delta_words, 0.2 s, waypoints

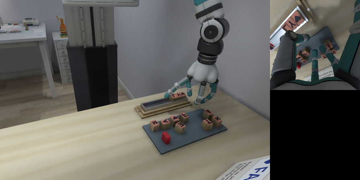R 247 365 550, -1 100 0, 41 0 -91, 35, tips 0 -35 146, 111 -36 130, 12 17 146, -12 16 147, -111 -36 130. Camera 441, 2 52 85, 100 -4 0

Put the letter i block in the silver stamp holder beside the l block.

R right 32 down 4 near 26 tipaway 0 open 1t500500500i500500500m500500500r500500500l500500500
